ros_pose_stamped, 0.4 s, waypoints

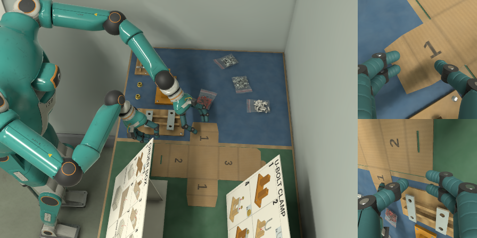R 532 -95 79, 50 2 -87, -87 -1 -50, 25, tips 0 -22 146, 12 20 147, -12 20 147. L 707 9 37, 59 -26 -77, -51 -85 -11, 50, tips 0 34 145, 12 -33 147, -12 -33 147. Base. Camera 733 -1190 1557, -6 63 -78, 100 8 0
right_pose: {position: {x: 0.5321, y: -0.0952, z: 0.0785}, orientation: {x: -0.687, y: 0.678, z: -0.177, w: 0.190}}
right_gripper: {position: 0.0248}
right_thumb: {thumb_x: 0.0000, thumb_y: -0.0218, thumb_z: 0.1457}
right_index: {index_x: 0.0115, index_y: 0.0201, index_z: 0.1468}
right_middle: {middle_x: -0.0115, middle_y: 0.0201, middle_z: 0.1468}
left_pose: {position: {x: 0.7070, y: 0.0092, z: 0.0366}, orientation: {x: 0.900, y: -0.270, z: 0.340, w: 0.041}}
left_gripper: {position: 0.0501}
left_thumb: {thumb_x: 0.0000, thumb_y: 0.0340, thumb_z: 0.1452}
left_index: {index_x: 0.0115, index_y: -0.0333, index_z: 0.1469}
left_middle: {middle_x: -0.0115, middle_y: -0.0333, middle_z: 0.1469}
base: {forward: 0.0000, left: 0.0000, turn_left: 0.000}

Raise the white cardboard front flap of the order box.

right_pose: {position: {x: 0.5390, y: -0.0965, z: 0.0433}, orientation: {x: -0.686, y: 0.680, z: -0.178, w: 0.189}}
right_gripper: {position: 0.0246}
right_thumb: {thumb_x: 0.0000, thumb_y: -0.0217, thumb_z: 0.1458}
right_index: {index_x: 0.0115, index_y: 0.0209, index_z: 0.1468}
right_middle: {middle_x: -0.0115, middle_y: 0.0209, middle_z: 0.1468}
left_pose: {position: {x: 0.7071, y: 0.0081, z: 0.0356}, orientation: {x: 0.900, y: -0.270, z: 0.340, w: 0.041}}
left_gripper: {position: 0.0497}
left_thumb: {thumb_x: 0.0000, thumb_y: 0.0342, thumb_z: 0.1451}
left_index: {index_x: 0.0115, index_y: -0.0331, index_z: 0.1470}
left_middle: {middle_x: -0.0115, middle_y: -0.0331, middle_z: 0.1470}
